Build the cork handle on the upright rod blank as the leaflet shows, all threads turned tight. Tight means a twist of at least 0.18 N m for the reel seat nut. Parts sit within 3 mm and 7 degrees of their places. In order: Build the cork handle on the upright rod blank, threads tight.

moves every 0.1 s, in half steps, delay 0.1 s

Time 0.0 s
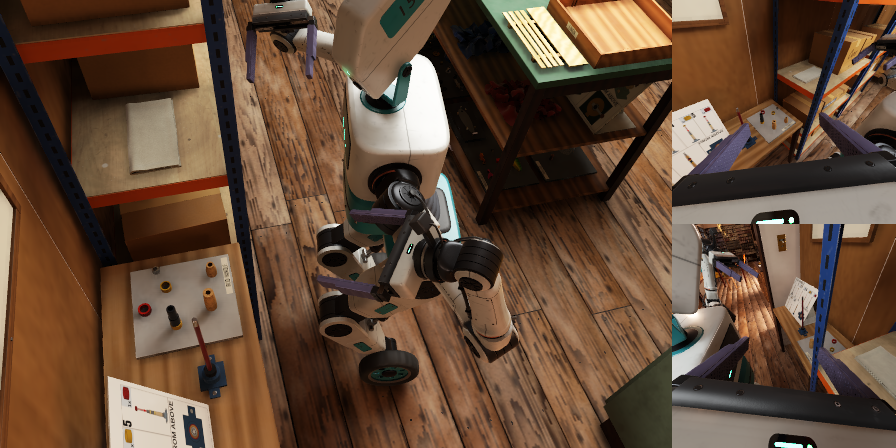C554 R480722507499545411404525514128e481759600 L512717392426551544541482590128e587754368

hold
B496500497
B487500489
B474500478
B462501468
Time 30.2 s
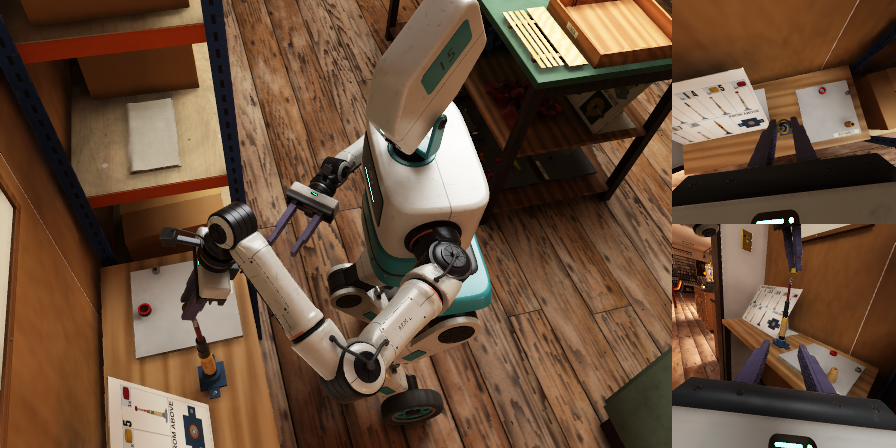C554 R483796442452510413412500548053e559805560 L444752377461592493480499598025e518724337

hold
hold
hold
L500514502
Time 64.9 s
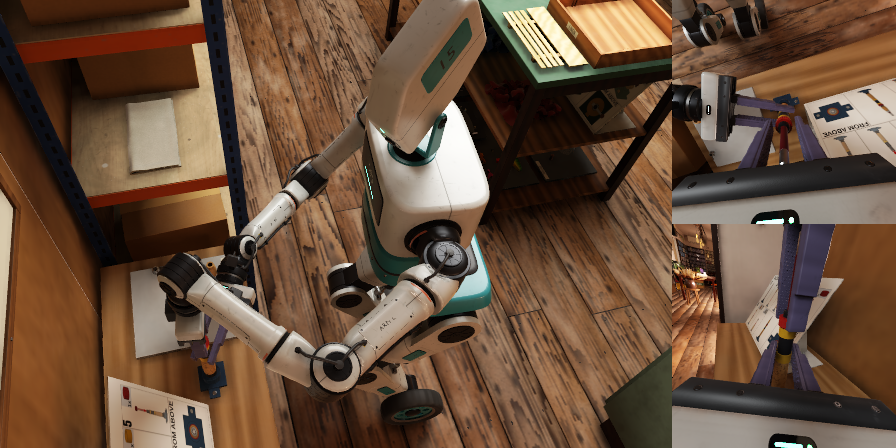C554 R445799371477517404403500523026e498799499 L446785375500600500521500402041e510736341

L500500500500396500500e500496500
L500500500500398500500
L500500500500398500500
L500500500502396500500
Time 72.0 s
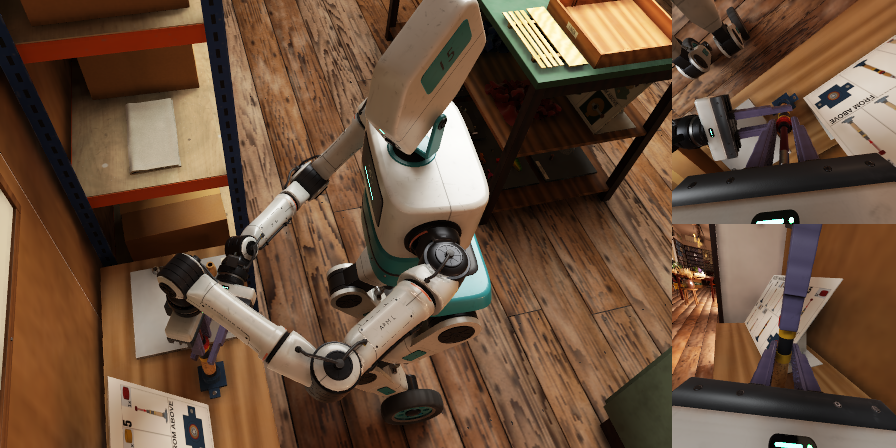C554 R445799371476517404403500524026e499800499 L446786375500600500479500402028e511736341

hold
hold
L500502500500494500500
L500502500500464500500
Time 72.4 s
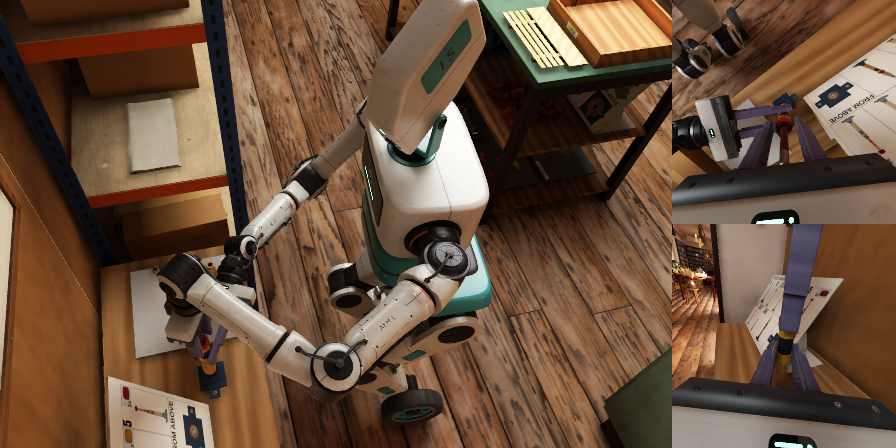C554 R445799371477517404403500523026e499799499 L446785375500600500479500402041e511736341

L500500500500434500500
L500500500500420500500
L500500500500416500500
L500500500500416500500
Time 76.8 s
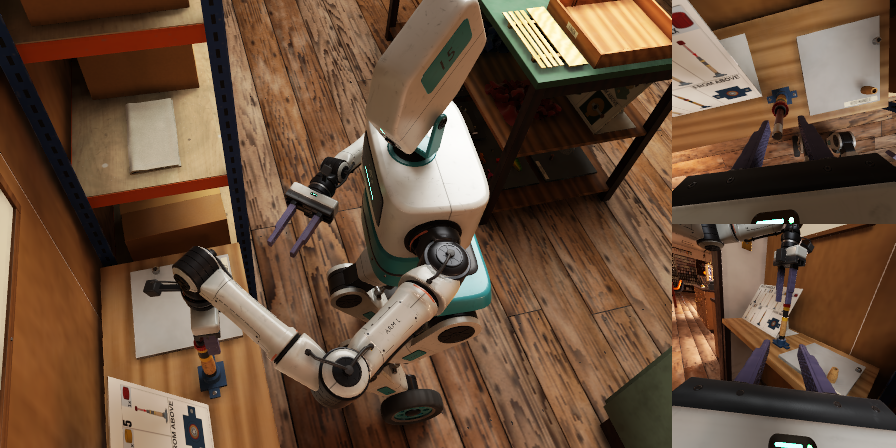C554 R483796442452510413412500548052e558804561 L456781380498600500484500599052e515735337

L491530588501516513500
L473544597501516513500
L471544598501516515500e459512538
Re505502495 L471544596501516516500e461510541
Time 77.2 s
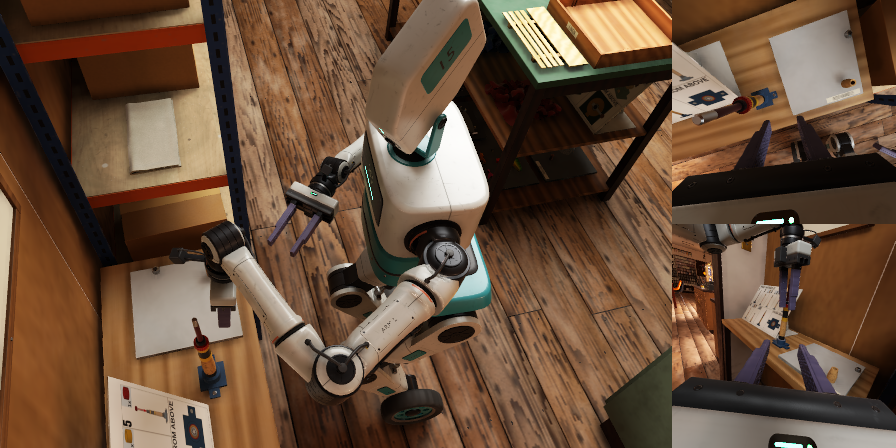C554 R483796442452510413412500548052e558804561 L455786396490599500493499600048e510737341

L471542596501518516500
L471542596503518515500
L471542596503516515500
L471542596501516516500
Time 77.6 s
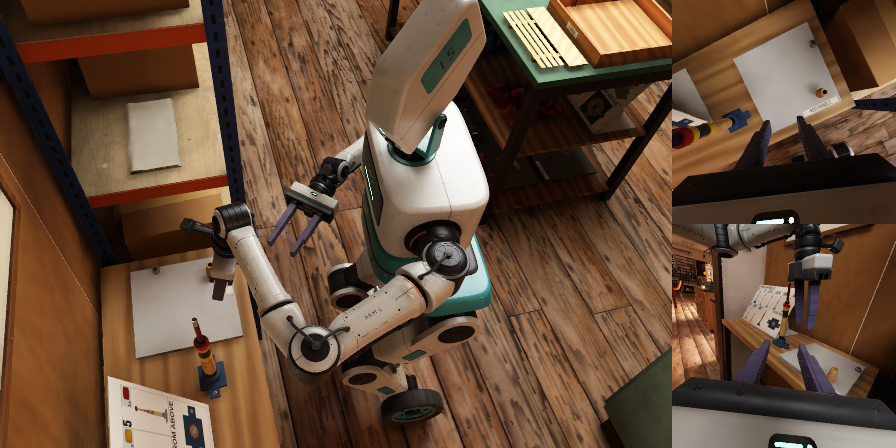C554 R483796442452510413412500548052e559805560 L448797420478597503508499600048e499741355

L471544596501516516500
L473546586501514515500
L475550568501512513500
L481548539502508509500
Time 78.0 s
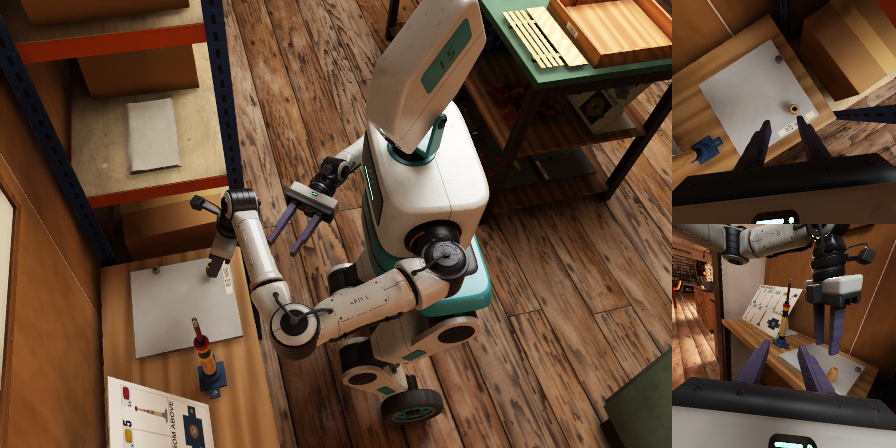C554 R483796442452510413412500548052e559805560 L443806438469595505517500598048e494745365

L489540514
L494524501
hold
hold
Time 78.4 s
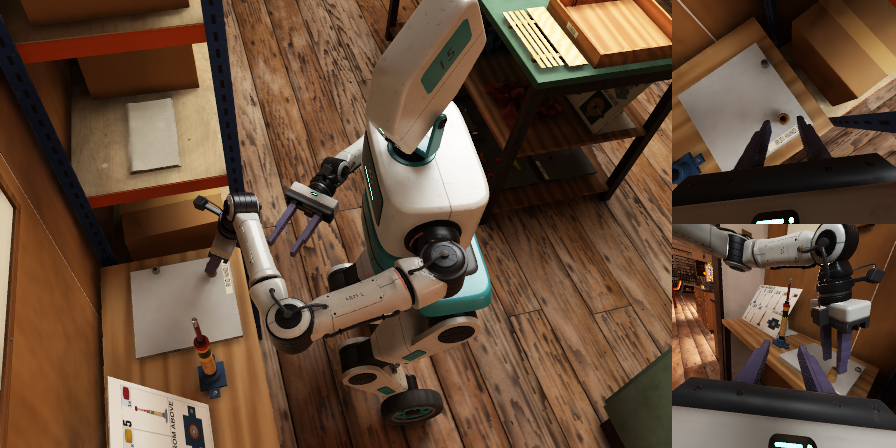C554 R483796442452510413412500548052e559805560 L440814443466594507521500598048e492750369

hold
hold
L496514499
L492530500
L489542502
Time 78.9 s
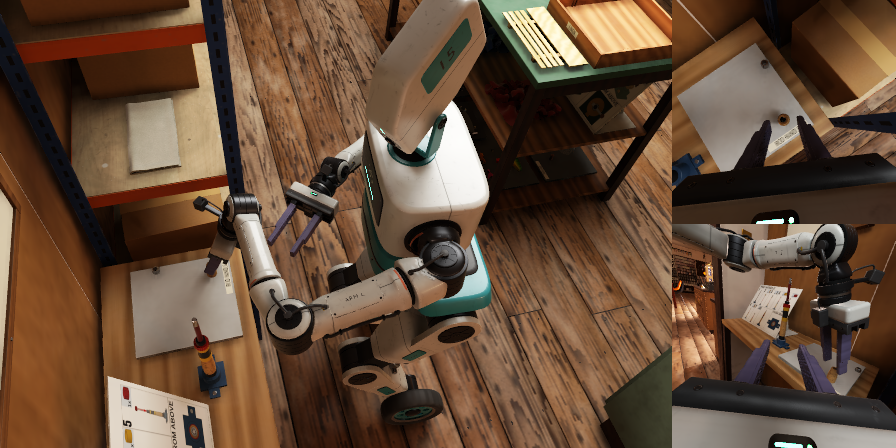C554 R483796442452510413412500548052e559805560 L440815443466594508521500598048e493750369

L487544501
L489536502
L494522501500500500460
L498512500500500500460
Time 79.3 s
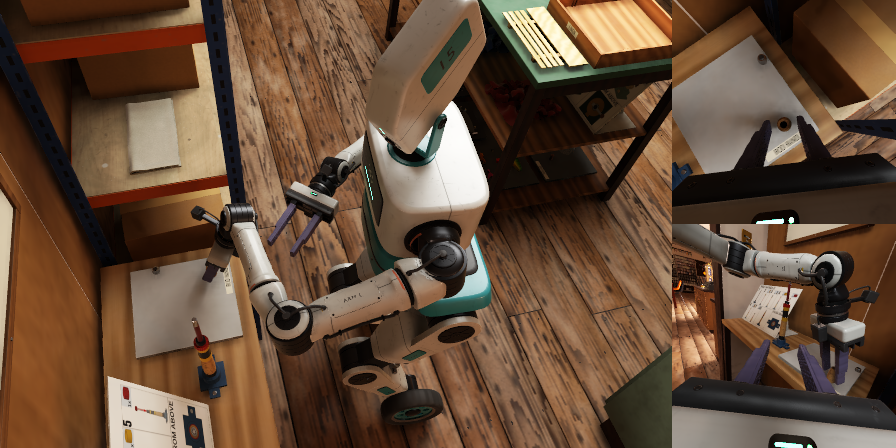C554 R483796442452510413412500548052e559805560 L437824443466594508521500598048e493755371

L498506500500500500460
hold
L500500500500500500462
hold
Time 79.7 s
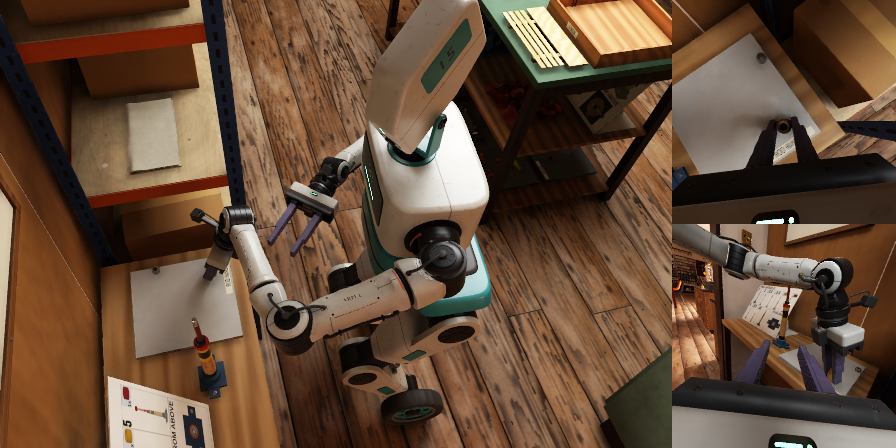C554 R483796442452510413412500548052e559805560 L437826443466594507521500598025e493756371

hold
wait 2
L500476498
L501450494500498500500
L504428472500494500500
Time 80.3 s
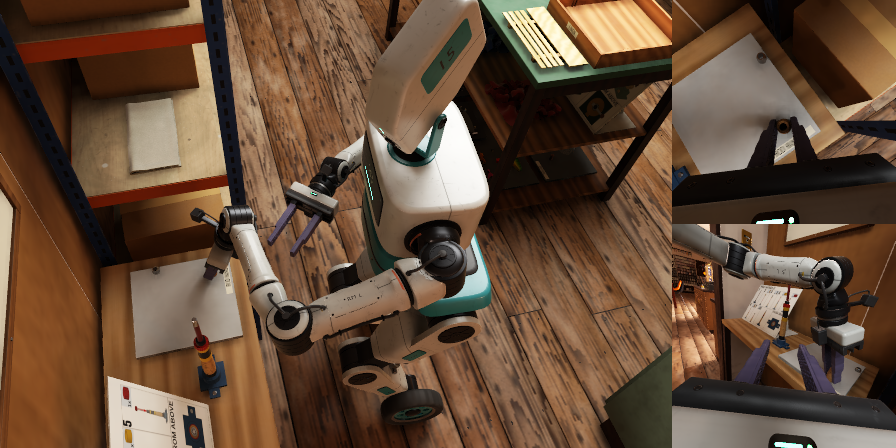C554 R483796442452510413412500548052e559805560 L437822443466594507521500598025e492753370

L507418450500488500500
L508414436500486500500e516448454
L508416432498486500500
R500500500 L507416430498486498500
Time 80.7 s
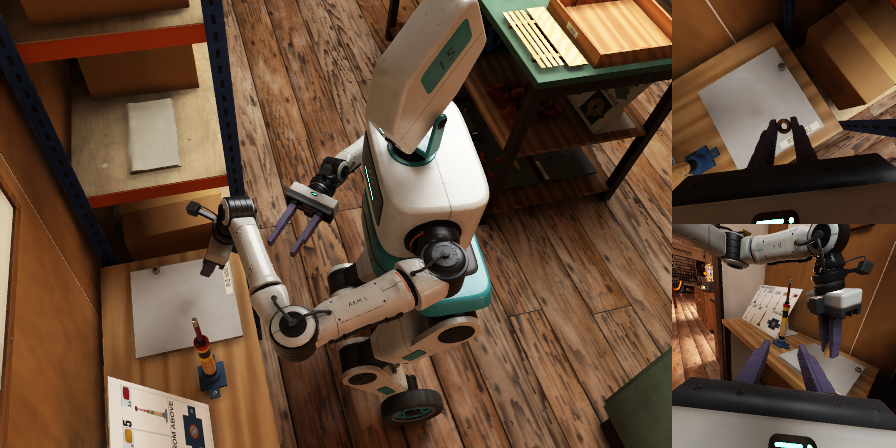C554 R483796442452510413412500548052e559805560 L438807434465593505514500599025e495746363

L507416428500484498500
L509414428500484500500
L509414430498486500500
L509416430498486498500
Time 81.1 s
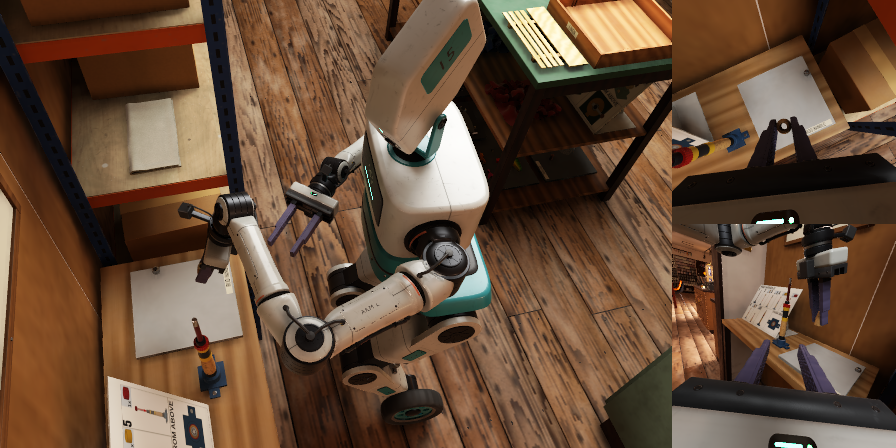C554 R483796442452510413412500548052e559805560 L440785416464593501501500600025e502735351

L507416428500484498500
L507416430500484500500
L509416430498486500500
L509416430498486500500
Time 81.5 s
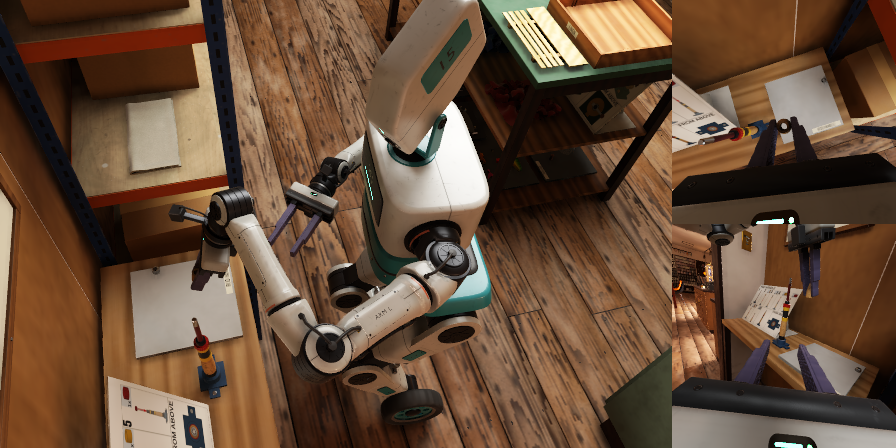C554 R483796442452510413412500548052e559805560 L442769403465594498491499600025e507729346

L509420428500484500500e528462484
L509444420498486500500e540464474
L510470416498488500500e544478468
L509494430500492500500e535498471
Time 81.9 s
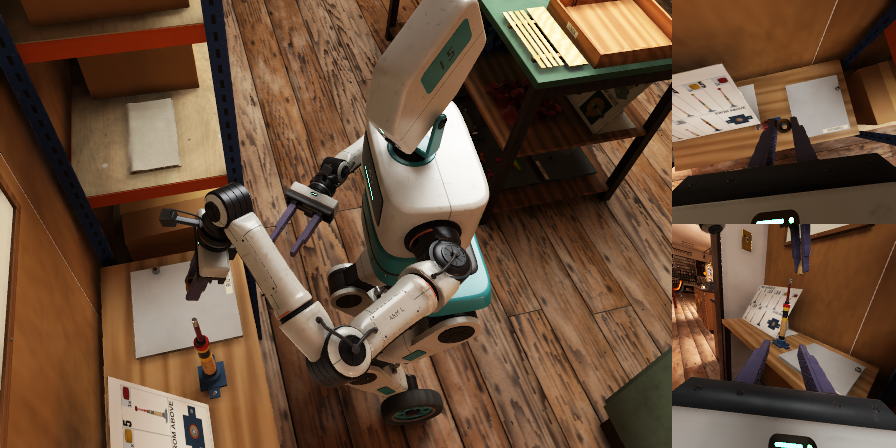C554 R483796442452510413412500548052e559805560 L444753386465594493481500598025e514721341

L506506452500494500500
L503508476
hold
hold
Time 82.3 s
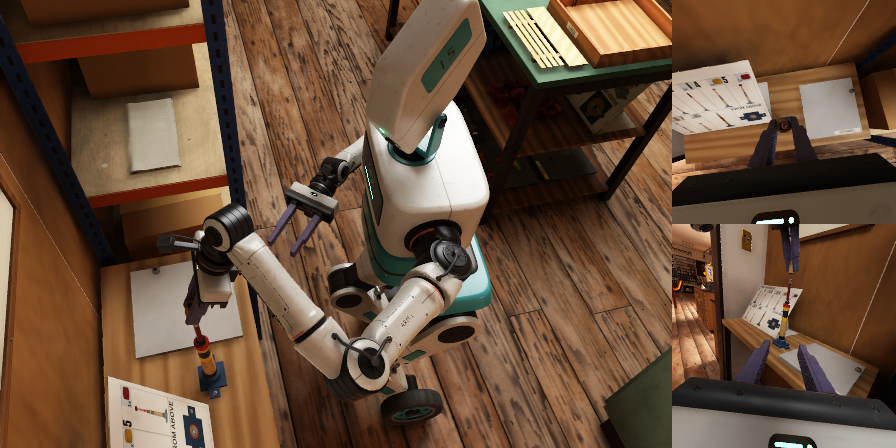C554 R483796442452510413412500548052e559804560 L445753375466594492476500597025e520722336

hold
L498512500
L500524500
L500532500
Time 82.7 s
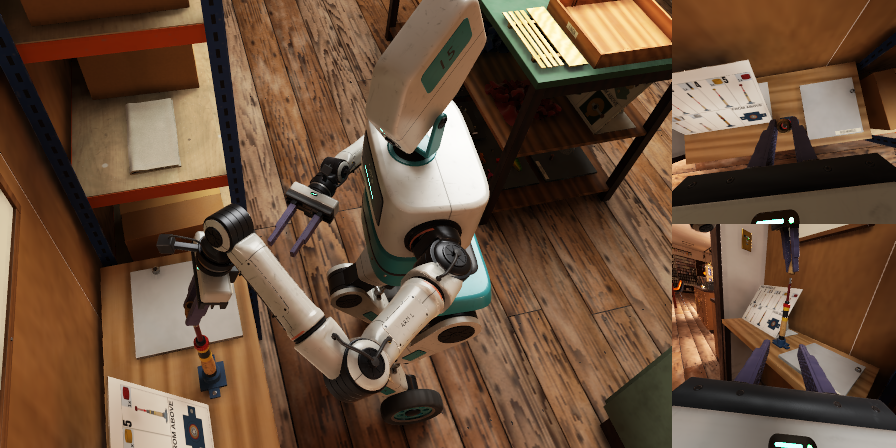C554 R483796442452510413412500548052e559804560 L445754375466594492476500597025e520722336

L500538500
L500554500
L500570500
L500572500
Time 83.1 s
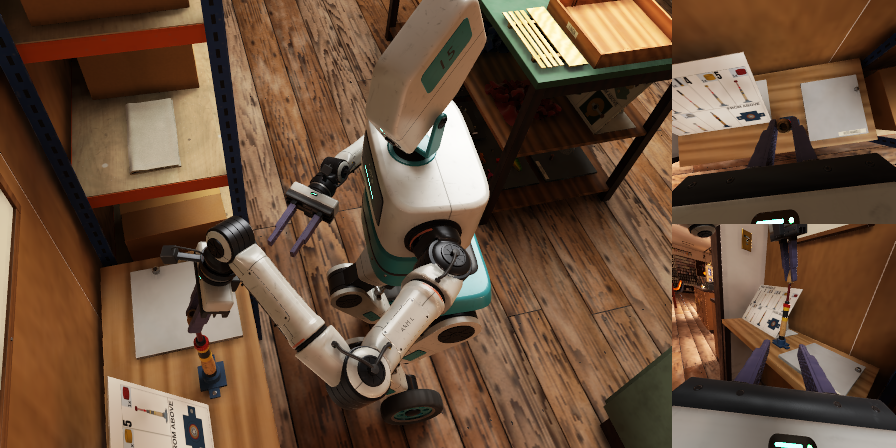C554 R483796442452510413412500548052e559804560 L445763375466594492476500597025e521726334

L500564500
L500546500
L500528500500500500527
L500512500
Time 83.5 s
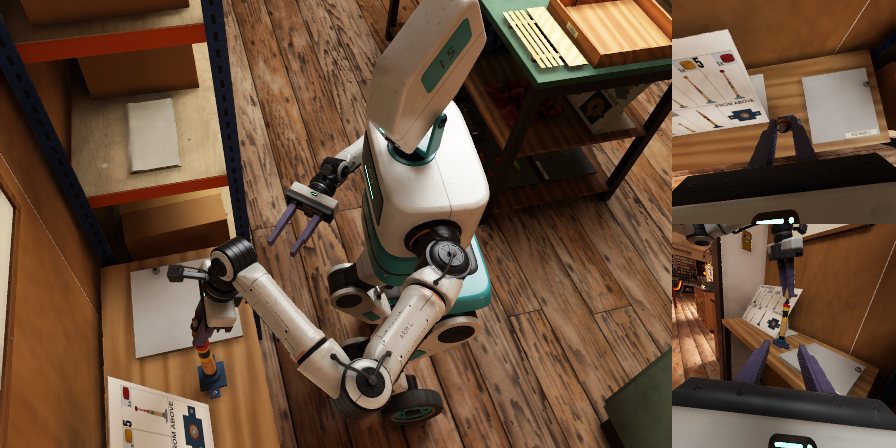C554 R483796442452510413412500548052e559804560 L445777375466594491476500597025e522733332

L500506500
hold
hold
hold
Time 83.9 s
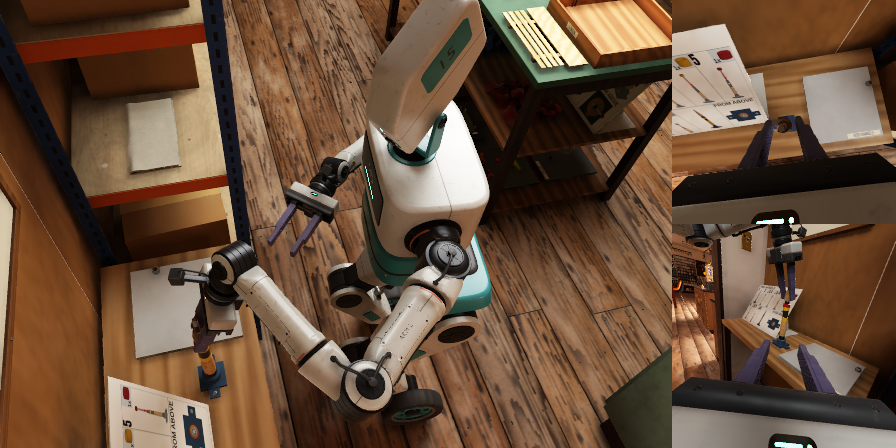C554 R483796442452510413412500548052e559804560 L445778375466594491476500597052e522733332

hold
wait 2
L521492507
L542486515500502500488
L549484531500506500500
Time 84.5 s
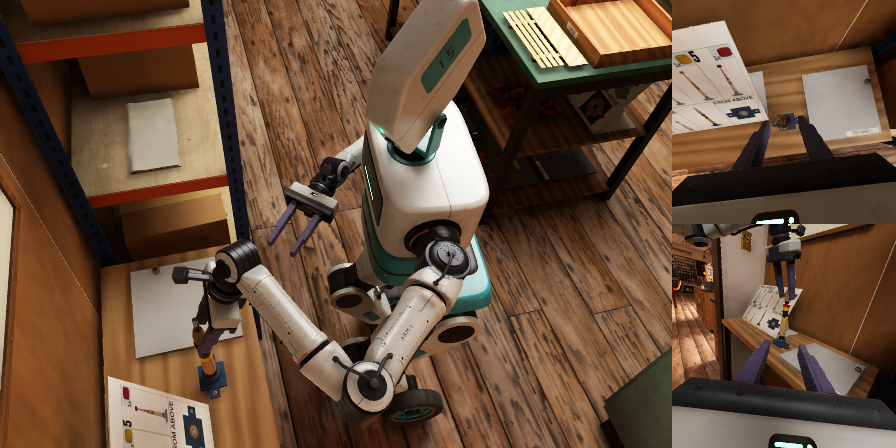C554 R483796442452510413412500548052e559804560 L448777376466593492476500597052e523733332

L539492549500510500500e500490502
L498510567500516500500e469492522
L455526576500520500500e443500539
L434536578500522498500
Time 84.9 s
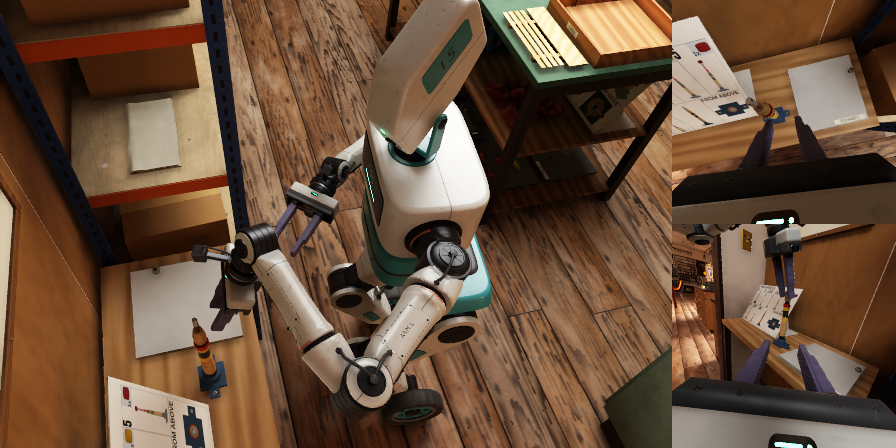C554 R483796442452510413412500548052e559805560 L451777388464593495485500599040e522731333

L432536577502524500500
L435536576502524502500
L435534576502524502500
L432534577502524502500
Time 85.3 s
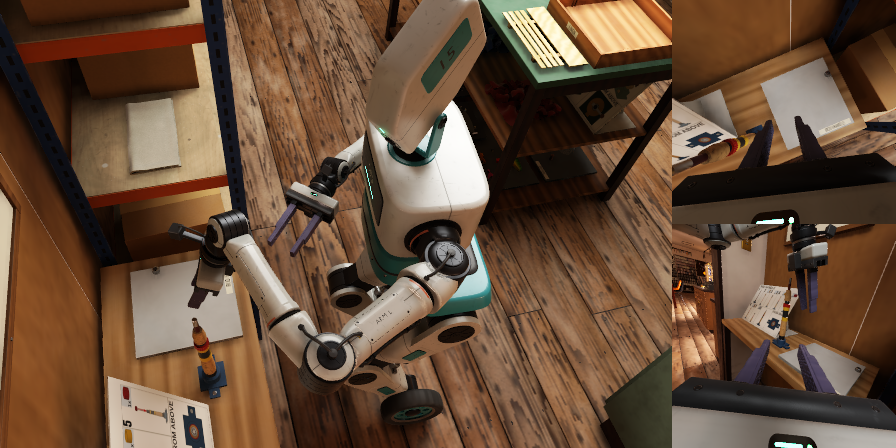C554 R483796442452510413412500548052e559805560 L435786407464593502505500600040e505734347

L432534577500524502500
L434534578500522502500
L434534578501522504500
L432534577501524504500
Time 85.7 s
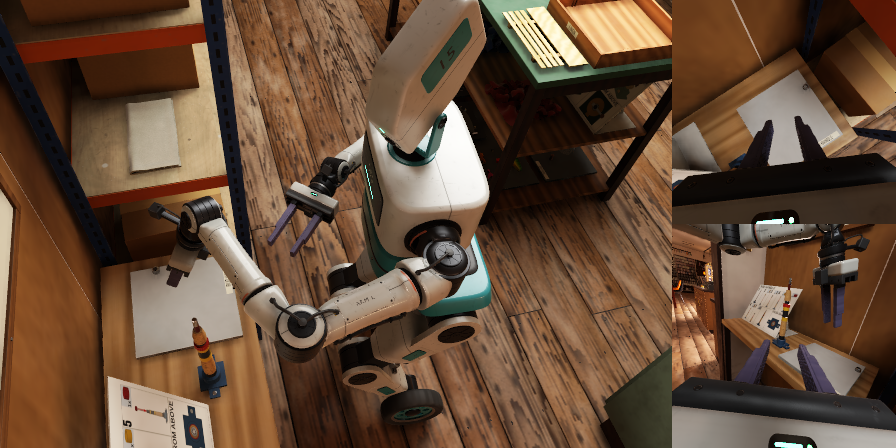C554 R483796442452510413412500548052e559805560 L421793424465593508522500597040e494738363

L433536576502524502500
L437544572502522502500
L444556562501518504500
L459572540499512504500
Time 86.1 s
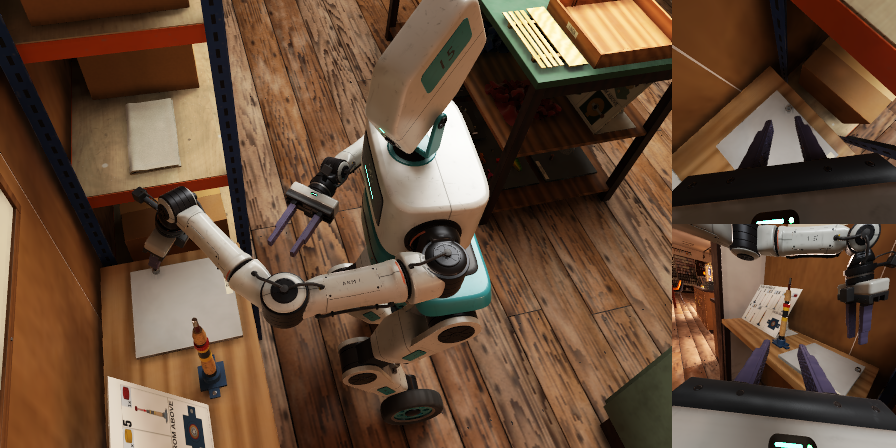C554 R483796442452510413412500548052e559805560 L409802439467593514537499593040e489742378

L473580521
L484568507
L492546500502500502500
L496522499
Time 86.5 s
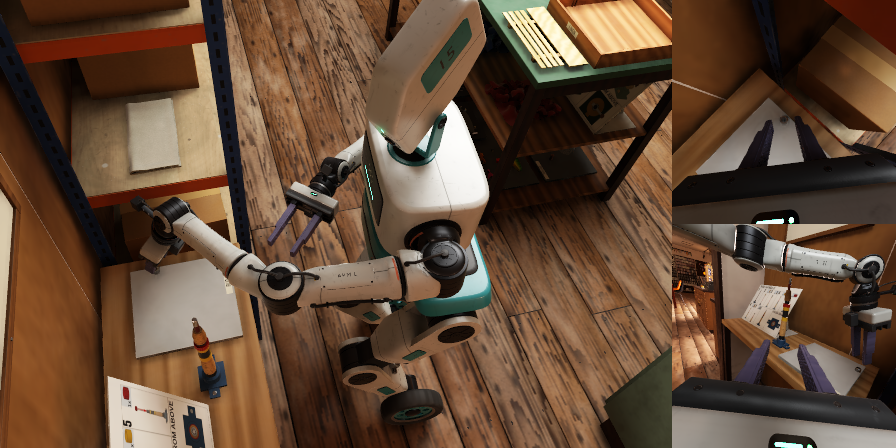C554 R483796442452510413412500548052e559805560 L404817443466593515540500592040e488750389

L498508500
hold
hold
L494516501
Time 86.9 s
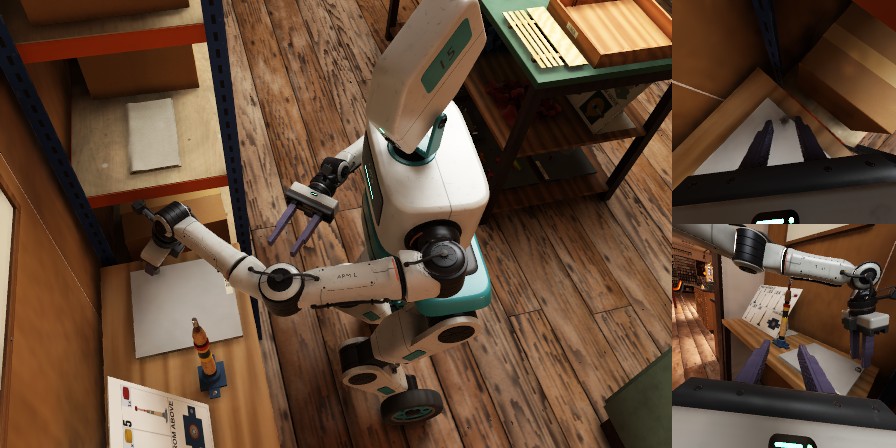C554 R483796442452510413412500548052e559804560 L404818443466593515540500592040e488751389

L489534504
L489536506
L491526504500500500460
L496514501
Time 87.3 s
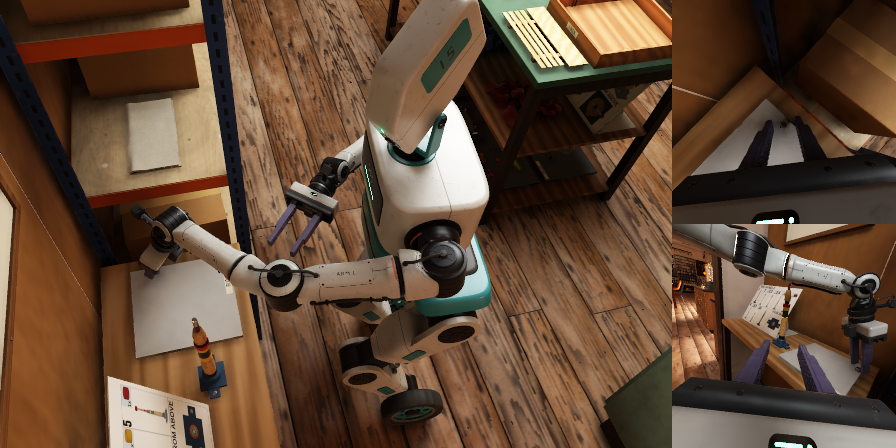C554 R483796442452510413412500548052e559804560 L402825444466593515540500592040e488754394

L498508502
hold
hold
hold
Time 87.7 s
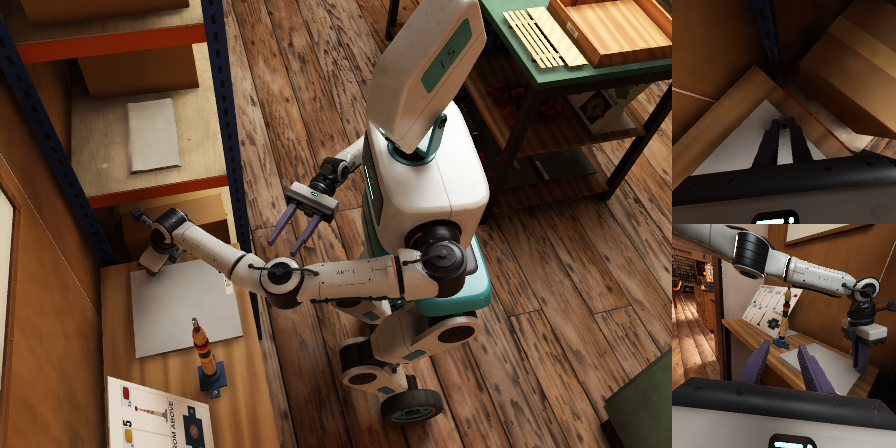C554 R483796442452510413412500548052e559804560 L401826444466593515540500592018e488755395

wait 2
L500478498
L504452493
L516432475500492500500
L530426455500486500500
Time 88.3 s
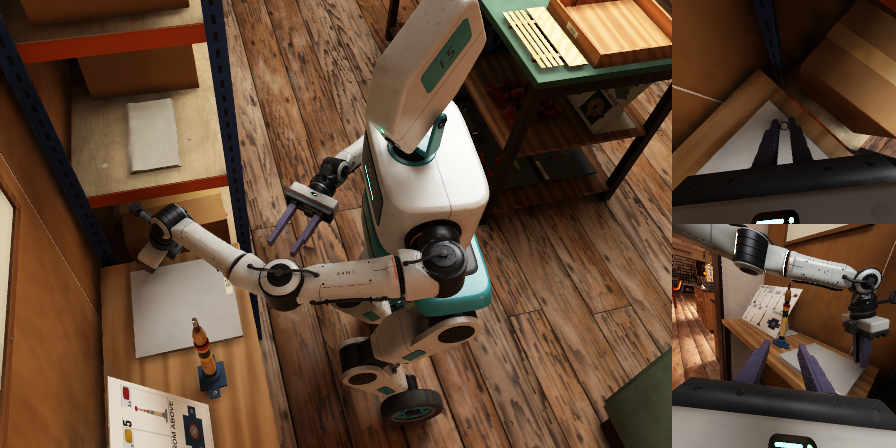C554 R483796442452510413412500548052e559804560 L403817442465593514538500593018e488750389

L537422441500484500500
L541422435500482498500
L543424435500480498500
L543426435500480498500
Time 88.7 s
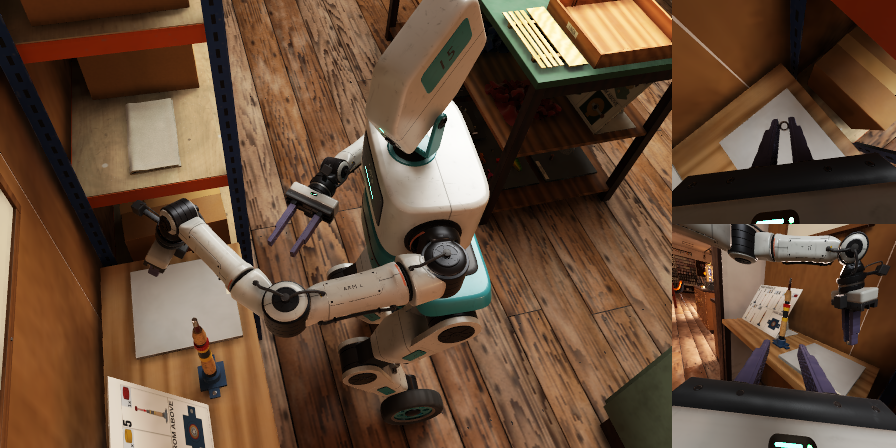C554 R483796442452510413412500548052e559804560 L411800428462592510525500597018e491742370

L543426434499480496500
L543424434499482496500
L543424435500482498500
L543424434500480498500e532458454
